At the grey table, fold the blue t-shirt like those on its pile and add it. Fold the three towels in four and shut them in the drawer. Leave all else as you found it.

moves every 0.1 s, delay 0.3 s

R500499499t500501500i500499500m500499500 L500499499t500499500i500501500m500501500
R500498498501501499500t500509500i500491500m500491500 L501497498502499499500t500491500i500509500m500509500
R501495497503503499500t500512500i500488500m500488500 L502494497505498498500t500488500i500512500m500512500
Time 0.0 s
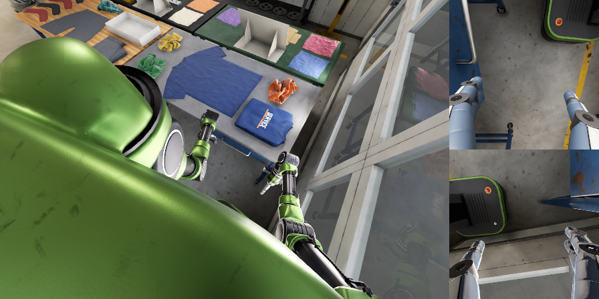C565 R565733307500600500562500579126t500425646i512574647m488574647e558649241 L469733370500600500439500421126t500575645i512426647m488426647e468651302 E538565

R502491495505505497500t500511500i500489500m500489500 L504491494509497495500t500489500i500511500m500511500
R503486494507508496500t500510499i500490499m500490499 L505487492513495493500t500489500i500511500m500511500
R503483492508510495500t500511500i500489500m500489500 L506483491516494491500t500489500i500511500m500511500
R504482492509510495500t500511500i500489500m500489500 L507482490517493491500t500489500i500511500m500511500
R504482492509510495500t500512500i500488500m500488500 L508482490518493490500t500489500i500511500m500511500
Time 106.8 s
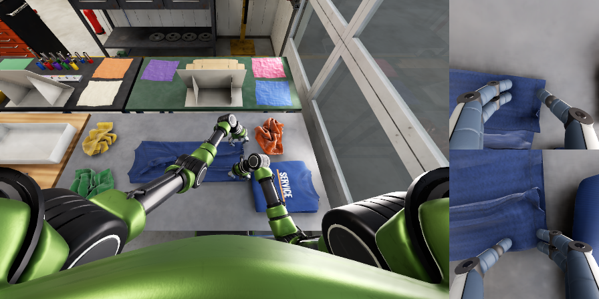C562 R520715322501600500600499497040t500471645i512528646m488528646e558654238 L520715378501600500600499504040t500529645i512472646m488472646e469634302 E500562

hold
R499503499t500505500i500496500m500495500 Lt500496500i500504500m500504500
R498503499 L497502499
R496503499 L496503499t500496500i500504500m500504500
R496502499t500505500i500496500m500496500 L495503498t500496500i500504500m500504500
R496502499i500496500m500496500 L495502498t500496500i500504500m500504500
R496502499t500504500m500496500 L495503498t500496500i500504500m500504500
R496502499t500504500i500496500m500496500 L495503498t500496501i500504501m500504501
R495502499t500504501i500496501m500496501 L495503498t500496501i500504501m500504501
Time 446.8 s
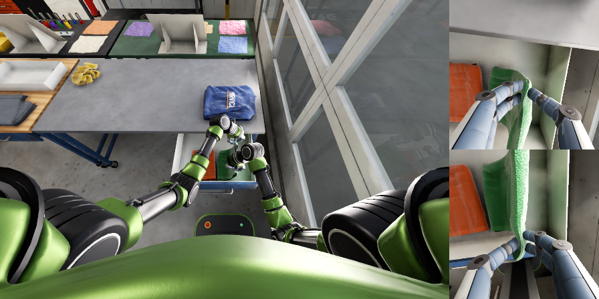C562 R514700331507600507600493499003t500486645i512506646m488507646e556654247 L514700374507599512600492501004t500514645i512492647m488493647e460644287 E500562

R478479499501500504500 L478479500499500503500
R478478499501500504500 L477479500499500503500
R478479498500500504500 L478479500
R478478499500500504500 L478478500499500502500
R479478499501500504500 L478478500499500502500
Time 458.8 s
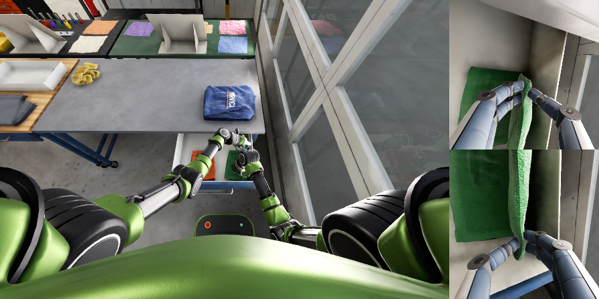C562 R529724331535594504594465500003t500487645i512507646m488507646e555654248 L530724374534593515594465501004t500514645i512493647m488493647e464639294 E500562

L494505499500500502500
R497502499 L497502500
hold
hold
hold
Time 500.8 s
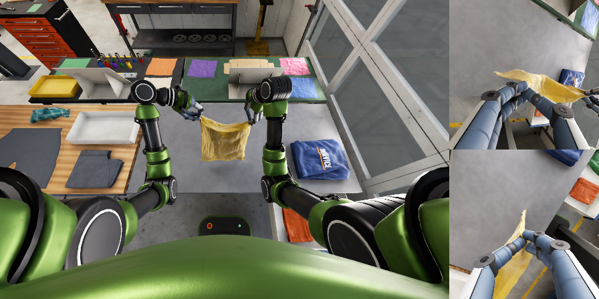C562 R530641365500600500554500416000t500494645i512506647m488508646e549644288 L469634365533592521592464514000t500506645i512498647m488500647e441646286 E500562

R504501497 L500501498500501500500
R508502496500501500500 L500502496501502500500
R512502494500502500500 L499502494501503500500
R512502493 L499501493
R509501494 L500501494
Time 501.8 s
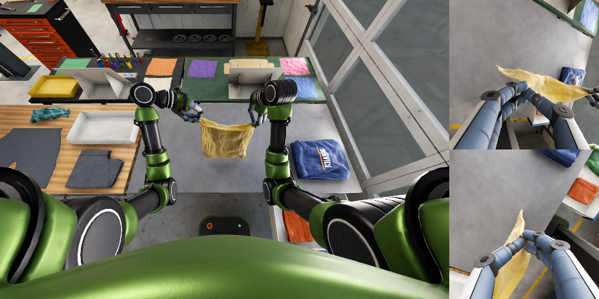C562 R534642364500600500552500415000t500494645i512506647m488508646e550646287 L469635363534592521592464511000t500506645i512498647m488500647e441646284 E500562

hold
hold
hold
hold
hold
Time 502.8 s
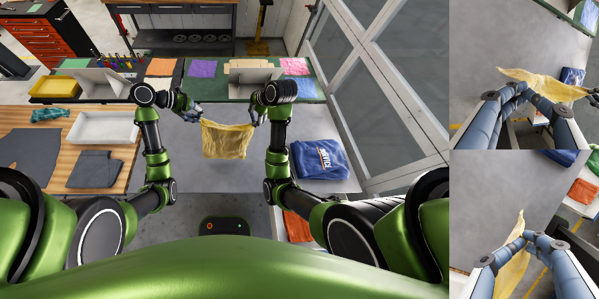C562 R534642364500600500552500415000t500494645i512506647m488508646e551646287 L469635363534592521592464511000t500506645i512498647m488500647e441646284 E500562

hold
hold
hold
hold
hold
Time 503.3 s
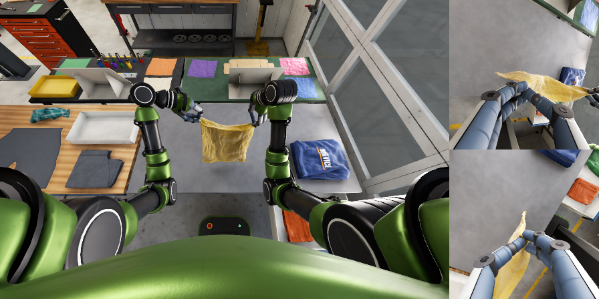C562 R534642364500600500552500415000t500494645i512506647m488508646e551646287 L469635363534592521592464511000t500506645i512498647m488500647e441646284 E500562

hold
hold
hold
hold
hold
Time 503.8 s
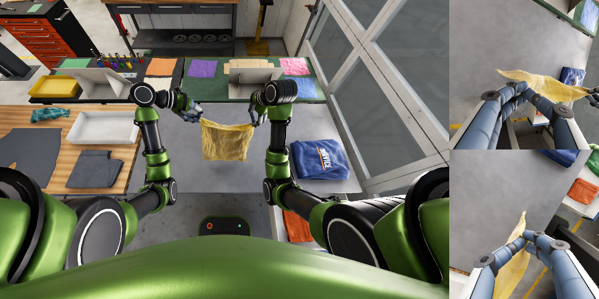C562 R534642364500600500552500415000t500494645i512506647m488508646e551646287 L469635363534592521592464511000t500506645i512498647m488500647e441646284 E500562

hold
hold
hold
hold
hold
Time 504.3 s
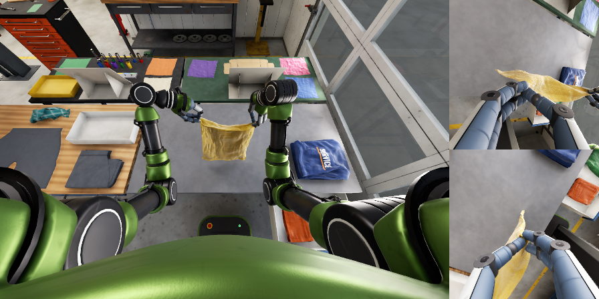C562 R534642364500600500552500415000t500494645i512506647m488508646e551646287 L469635363534592521592464511000t500506645i512498647m488500647e441646284 E500562

hold
hold
hold
hold
hold
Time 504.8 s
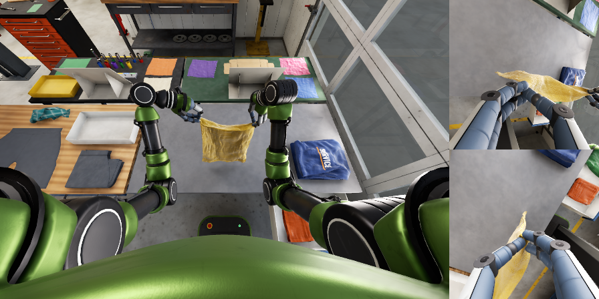C562 R534642364500600500552500415000t500494645i512506647m488508646e551646287 L469635363534592521592464511000t500506645i512498647m488500647e441646284 E500562

hold
hold
hold
hold
hold
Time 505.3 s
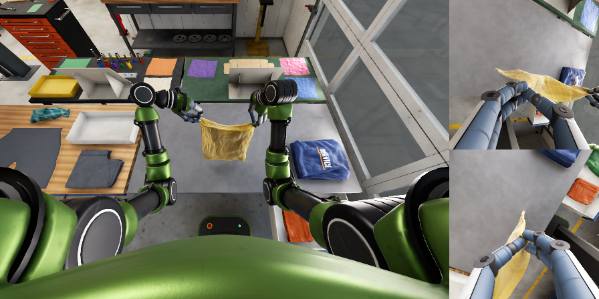C562 R534642364500600500552500415000t500494645i512506647m488508646e551646287 L469635363534592521592464511000t500506645i512498647m488500647e441646284 E500562

hold
hold
hold
hold
hold
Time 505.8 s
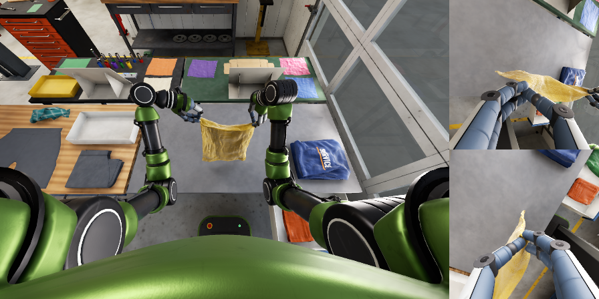C562 R534642364500600500552500415000t500494645i512506647m488508646e551646287 L469635363534592521592464511000t500506645i512498647m488500647e441646284 E500562

hold
hold
hold
hold
hold
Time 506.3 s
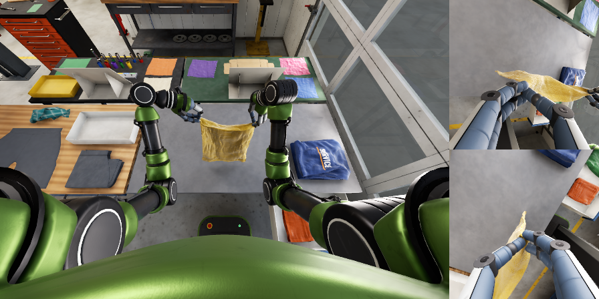C562 R534642364500600500552500415000t500494645i512506647m488508646e551646287 L469635363534592521592464511000t500506645i512498647m488500647e441646284 E500562

hold
hold
R501503501500501501500 L499503501500501501500
R502508504 L498508505
R503515509500502501500 L497514510500501502500
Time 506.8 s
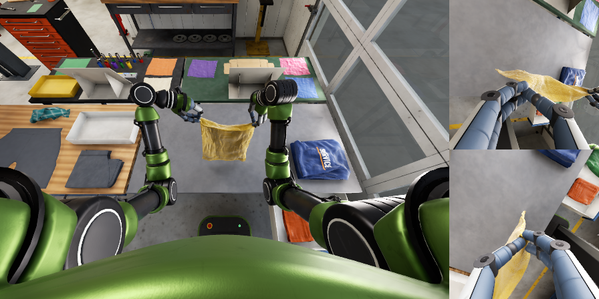C562 R534642364500600500552500415000t500494645i512506647m488508646e551646287 L469635363534592521592464511000t500506645i512498647m488500647e441646284 E500562

R503519513 L497518514501500502500
R502519518 L498519518501500503500
R501518520500501500500 L499518520
R501516522 L499516522500500503500
R501516523 L500515523
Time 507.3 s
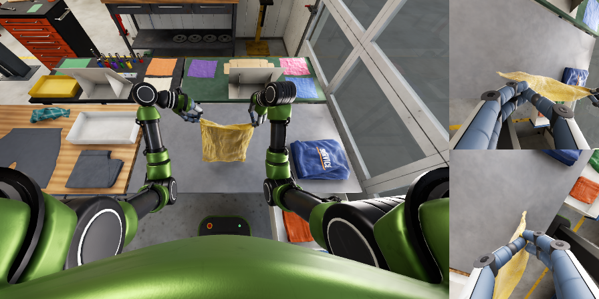C562 R534647367499600500551500414000t500494645i512506647m488508646e551646286 L468640367532592521593465510000t500506645i512498647m488500647e441646285 E500562

R501515524 L500515523500500503500
R500516523 L501515523
R500516522 L501516522501500503500
R500517520 L501517522
R500518519501501500500 L500519520501500502500
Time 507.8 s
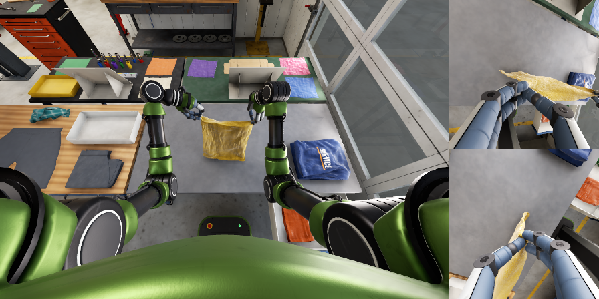C562 R535654377499600499550500413000t500494645i512506647m488508646e551644290 L468647377528594520595469510000t500506645i512498647m488500647e442644290 E500562

R500519518 L500519519500500502500
R500520518 L500520519500500502500
R500520517501501500500 L501520519501500502500
R500521517 L501521519501500502500
R500521517500501500500 L500521518501500503500
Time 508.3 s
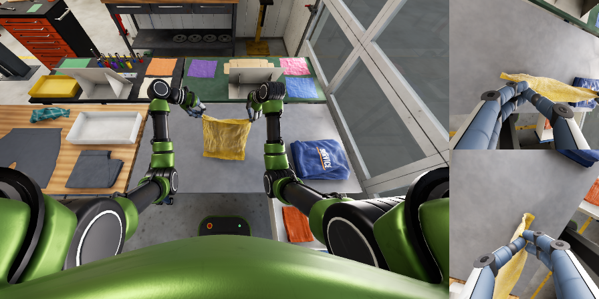C562 R535662386499600500550500413000t500494645i512506647m488508646e551642293 L468655386526594521595472510000t500506645i512498647m488500647e442642294 E500562

R500520517500501500500 L500521518
R500520517 L500520518500500502500
R500520517501501500500 L500520519500500502500
R501520516501501500500 L500520518500500502500
R501516514 L501517515501500502500
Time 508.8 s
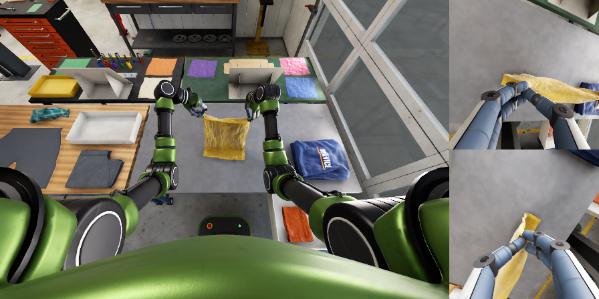C562 R534671394499600499548500413000t500494645i512506647m488508646e551640297 L468664395523595521596475510000t500506645i512498647m488500647e442639298 E500562

R501513510500501500500 L501513511
R500507505
L500502502
hold
R500499499501500500500
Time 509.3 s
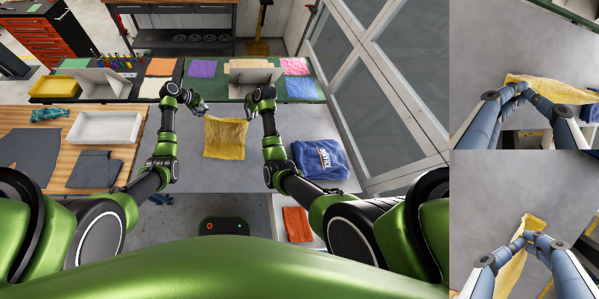C562 R535679400500600499547500412000t500494645i512506647m488508646e551638300 L468672402520596521597477510000t500506645i512498647m488500647e443636302 E500562

hold
hold
hold
hold
hold
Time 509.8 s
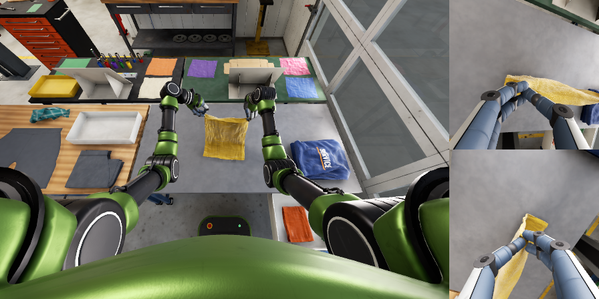C562 R535679401500600500547500412000t500494645i512506647m488508646e551638300 L468673402520596521597477510000t500506645i512498647m488500647e443636303 E500562

hold
hold
hold
hold
hold
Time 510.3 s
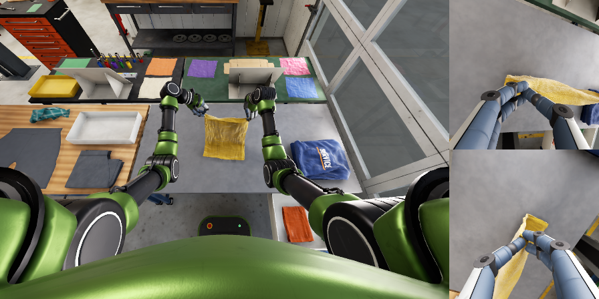C562 R535679401499600500547500412000t500494645i512506647m488508646e551638300 L468673402520596521597477510000t500506645i512498647m488500647e443636303 E500562

L500501498499500501500
L500503497
L500506497499500502500
L499509496498500502500
L499510496498500502500
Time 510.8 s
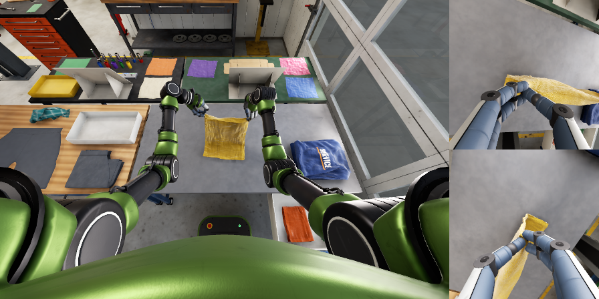C562 R535679401499600500547500412000t500494645i512506647m488508646e551638300 L468673402520596520597478510000t500506645i512498647m488500647e443636303 E500562

R499499499 L499510496498500502500
L499509496
L499507496499500501500
hold
hold
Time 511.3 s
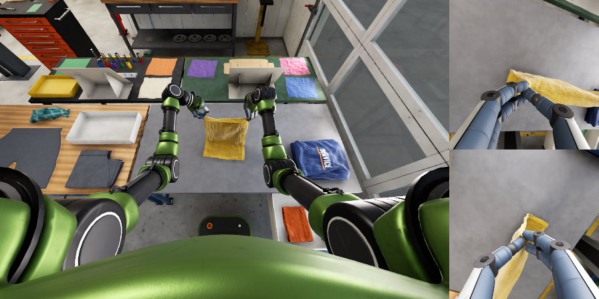C562 R534679401499600500547500412000t500494645i512506647m488508646e551638300 L467677401517597518598481511000t500506645i512498647m488500647e443636302 E500562

hold
hold
hold
B505500500
B515500500
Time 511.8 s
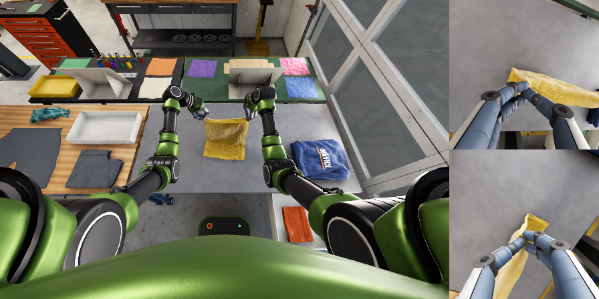C562 R534679401499600500547500412000t500494645i512506647m488508646e551638300 L467679401517597517598481511000t500506645i512498647m488500647e443636302 E500562

B526500500
B535500500
B541500500
B543500500
B541500500
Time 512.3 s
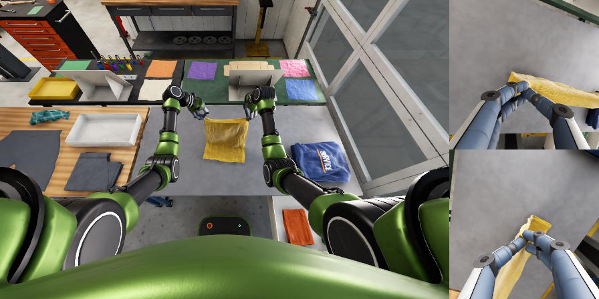C562 R534679403500600501547501412000t500494645i512506647m488508646e551638303 L467678402517597518598481511000t500506645i512498647m488500647e443636306 E500562

L500497495 B536500500
B527500500
B516500500
hold
hold
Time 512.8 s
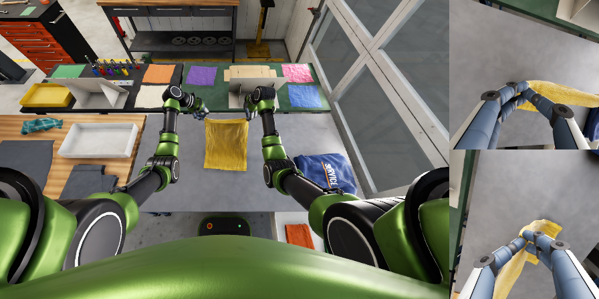C562 R534680400499600500547500412000t500494645i512506647m488508646e551638297 L467679399517597517598481511000t500506645i512498647m488500647e443636299 E500562

hold
hold
hold
hold
hold
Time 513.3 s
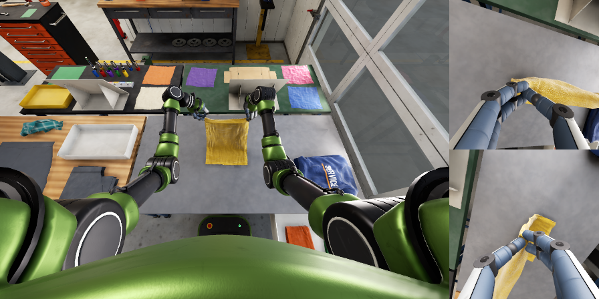C562 R534679401500600501547501412000t500494645i512506647m488508646e551638301 L467678401517597518598481511000t500506645i512498647m488500647e443636303 E500562

hold
hold
hold
hold
hold
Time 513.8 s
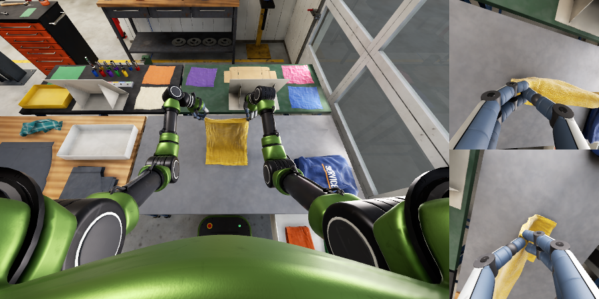C562 R534679401499600500547500412000t500494645i512506647m488508646e551638299 L467679400517597517598481511000t500506645i512498647m488500647e443636302 E500562

hold
R500501500 L500501500
R500506499e500505503 L500506499e500505503
R500514498e500514503 L500514498e500514503
R500524498e500522502 L500524498e500522502
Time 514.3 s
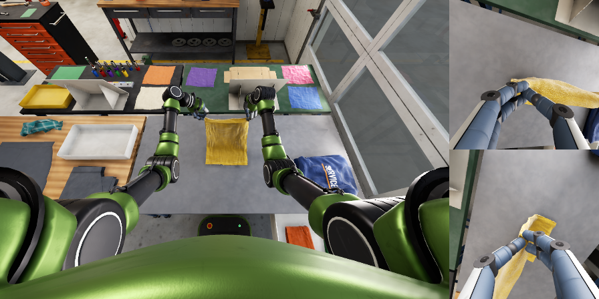C562 R534680401499600500547500412000t500494645i512506647m488508646e551638300 L467679401517597517598481511000t500506645i512498647m488500647e443636302 E500562

R500530499e500525502 L500531499e500525502
R500531499e500526502 L500531499e500525502
R500529499e500525502 L500529499e500525502
R500526499e500525502 L500525499e500524502
R501524498e500524502 L500524499e500524503
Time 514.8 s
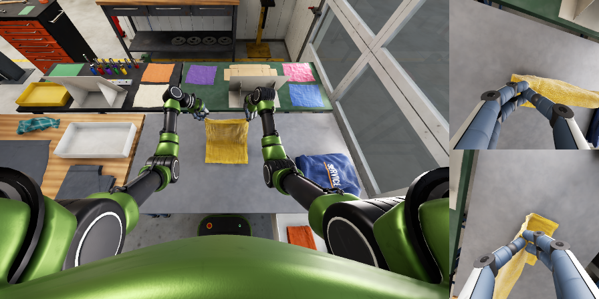C562 R534681401500600500547500412000t500494645i512506647m488508646e551638300 L467680401517597517598481511000t500506645i512498647m488500647e443636302 E500562

R501523498e500524503 L500523499e500524503
R501519499e500524503 L500519499e500524503
R500512499e500518504 L500512499e500518503
hold
hold
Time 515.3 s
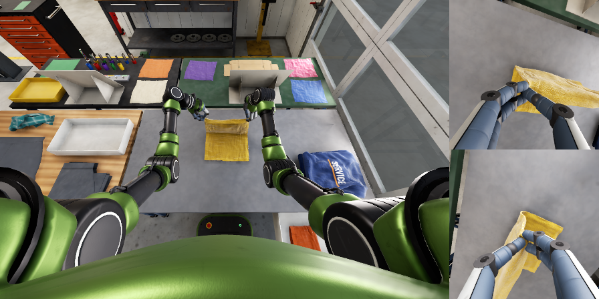C562 R534681401499600500547500412000t500494645i512506647m488508646e551638300 L467680401517597517598481511000t500506645i512498647m488500647e443636302 E500562

hold
hold
L501500498
hold
R500503503 L500503502
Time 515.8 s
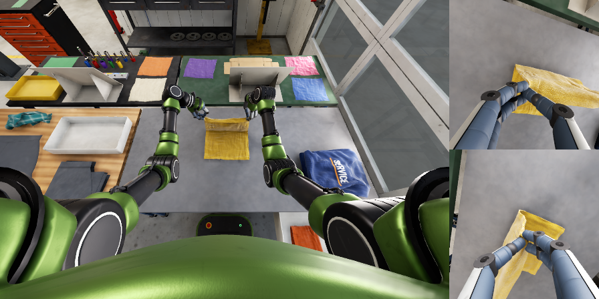C562 R534679401499600500547501412000t500494645i512506647m488508646e551638300 L467678401517597518598481511000t500506645i512498647m488500647e443636303 E500562

R500506507 L500506507501500501500
R499511514 L499512514502500502500
R499516520500501500500 L499517521503500503500
R498520525 L499520525504500504500
R498521526 L499522527504500504500
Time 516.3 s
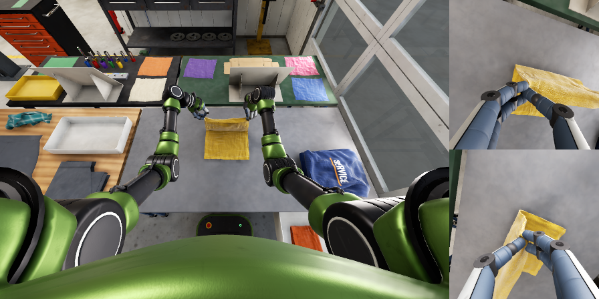C562 R534681404500600500547500412000t500494645i512506647m488508646e550637302 L467681403516597518598482511000t500506645i512498647m488500647e443635304 E500562

R499521517500501500500 L499522518502500504500
R499520503499502500500 L499521504500500504500
R500518486499502499500 L499518486496501504500
R500515473499503499500 L500515473494502504500
R500513465499503500500 L500512466493502503500
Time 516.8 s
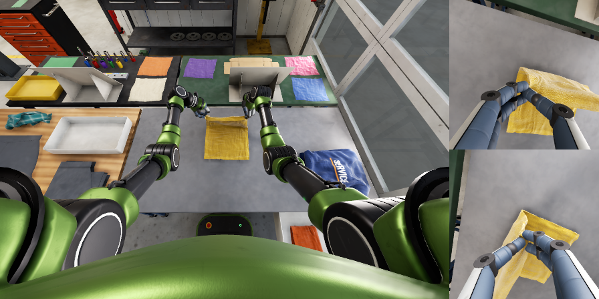C562 R533690412500600499546499411000t500494645i512506647m488508646e550630310 L466690412511597521599487510000t500506645i512498647m488500647e444628311 E500562

R500512463498502500500 L500512464492502503500
R500514464497502500500 L500514465492501502500
R500516466497502500500 L500516467492501502500
R500518467496502500500 L500517467492501502500
R500518466496502500500 L500517467493502502500
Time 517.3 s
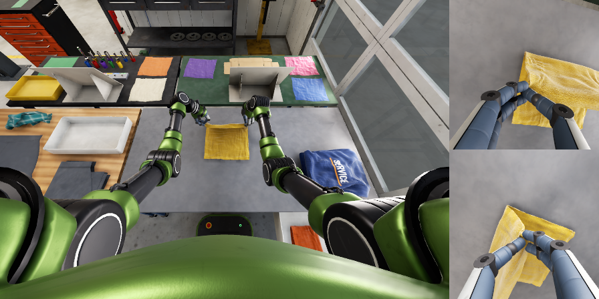C562 R533696400500600497543497410000t500494645i512506647m488508646e550639299 L466696400507599511599492509000t500506645i512498647m488500647e445634306 E500562

R501518466496502500500 L500518466493502502500
R501518466496502500500 L500518467493502502500
R500519467497502500500 L500518467492501502500
R500519468497502500500 L501519468492501502500
R500520468497502500500 L501520469492501502500
